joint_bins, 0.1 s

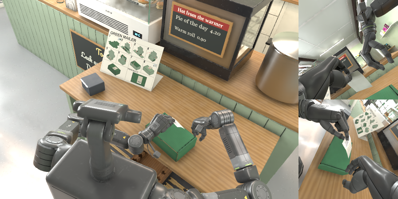R joints 63 48 -50 100 78 -80 -9, 493 -205 963, -7 -9 -99, 61 78 -12, 23, tips 15 28 124, 21 65 125, 4 66 125, -13 66 122, -27 69 109. L joints 57 24 -87 114 -43 -66 91, 492 -67 997, 81 -34 -47, -44 19 -88, 0, tips 15 -44 123, 17 -53 124, 7 -45 63, -10 -43 56, -22 -41 51. Torso joints 297. Base. Camera -278 -241 1896, 67 26 -70, 41 -91 5

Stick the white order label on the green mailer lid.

129 124 127 125 126 128 129 60 128 128 128 128 128 128 128 128 128 128 128 128 128 128 128 124 126 129 124 123 128 134 0 128 128 128 128 128 128 128 128 128 128 128 128 128 128 128 128 128 128 128
